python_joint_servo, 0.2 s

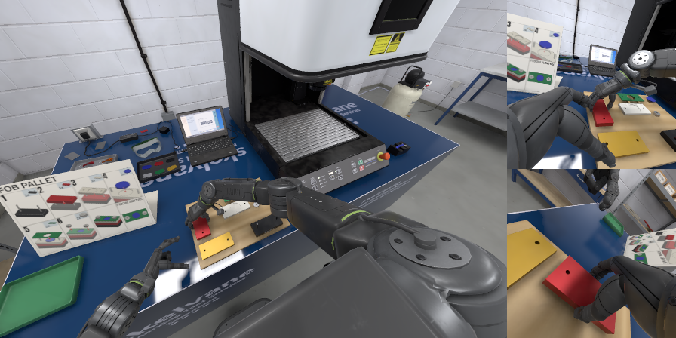R joints 53 9 -82 49 97 -47 -68, 518 30 29, 0 0 -100, 0 100 0, 53, tips 13 7 105, 20 72 105, 6 72 105, -8 34 49, -18 33 45. L joints -10 47 -34 120 16 -22 82, 390 103 127, 11 -78 -61, -99 -14 0, 81, tips 13 11 103, 20 -89 104, 5 -89 105, -9 -34 56, -18 -32 50. Torso joints 913. Base. Head -26 47. Camera 126 -33 723, 61 -30 -73, -44 -90 0
right.servo_j([0.923, 0.156, -1.430, 0.848, 1.699, -0.815, -1.187])
right.gripper.move(0.053)
right.move_thumb(0.013, 0.007, 0.105)
right.move_index(0.020, 0.072, 0.105)
right.move_middle(0.006, 0.072, 0.105)
right.move_ring(-0.008, 0.034, 0.049)
right.move_little(-0.018, 0.033, 0.045)
left.servo_j([-0.167, 0.817, -0.595, 2.090, 0.275, -0.390, 1.425])
left.gripper.move(0.081)
left.move_thumb(0.013, 0.011, 0.103)
left.move_index(0.020, -0.089, 0.104)
left.move_middle(0.005, -0.089, 0.105)
left.move_ring(-0.009, -0.034, 0.056)
left.move_little(-0.018, -0.032, 0.050)
torso.move(0.913)
base.move(0.000, 0.000, 0.000)
head.move(-0.454, 0.821)

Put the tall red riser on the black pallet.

right.servo_j([0.960, 0.249, -1.463, 1.031, 1.644, -0.792, -1.011])
right.gripper.move(0.038)
right.move_thumb(0.014, 0.029, 0.102)
right.move_index(0.019, 0.060, 0.104)
right.move_middle(0.005, 0.063, 0.104)
right.move_little(-0.018, 0.033, 0.044)
left.servo_j([-0.169, 0.816, -0.593, 2.092, 0.273, -0.391, 1.425])
left.move_thumb(0.013, 0.010, 0.103)
left.move_little(-0.017, -0.032, 0.051)
